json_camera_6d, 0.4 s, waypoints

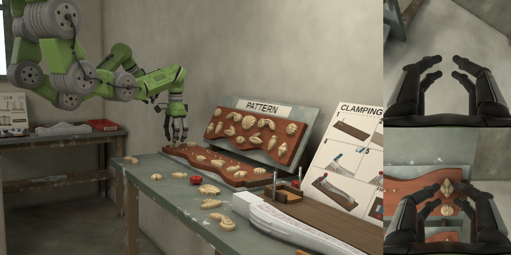R -64 43 1491, 0 98 18, -51 -16 84, 25, tips 18 -21 147, 18 21 147, -18 21 147, -18 -20 147. L -186 -134 1708, 44 72 53, -78 1 62, 19, tips 19 17 147, 18 -18 147, -18 -18 147, -18 17 147. Base. Camera 371, 2 -98 -17
{"right": {"position": [-0.064, 0.043, 1.491], "rotation": [-0.857, 0.092, -0.506, -0.515, -0.161, 0.842], "gripper": 0.025, "thumb": [0.018, -0.021, 0.147], "index": [0.018, 0.021, 0.147], "middle": [-0.018, 0.021, 0.147], "ring": [-0.018, -0.020, 0.147]}, "left": {"position": [-0.186, -0.134, 1.708], "rotation": [-0.445, 0.690, -0.570, -0.781, 0.012, 0.624], "gripper": 0.019, "thumb": [0.019, 0.017, 0.147], "index": [0.018, -0.018, 0.147], "middle": [-0.018, -0.018, 0.147], "ring": [-0.018, 0.017, 0.147]}, "base": [0.000, 0.000, 0.000]}

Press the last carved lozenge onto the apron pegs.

{"right": {"position": [-0.060, 0.035, 1.494], "rotation": [-0.768, 0.354, -0.533, -0.617, -0.189, 0.764], "gripper": 0.010, "thumb": [0.018, -0.012, 0.147], "index": [0.018, 0.012, 0.147], "middle": [-0.018, 0.011, 0.147], "ring": [-0.018, -0.011, 0.147]}, "left": {"position": [-0.186, -0.134, 1.708], "rotation": [-0.445, 0.693, -0.567, -0.781, 0.009, 0.624], "gripper": 0.020, "thumb": [0.019, 0.018, 0.148], "index": [0.018, -0.018, 0.147], "middle": [-0.018, -0.017, 0.147], "ring": [-0.018, 0.017, 0.147]}, "base": [-0.001, 0.000, 0.000]}
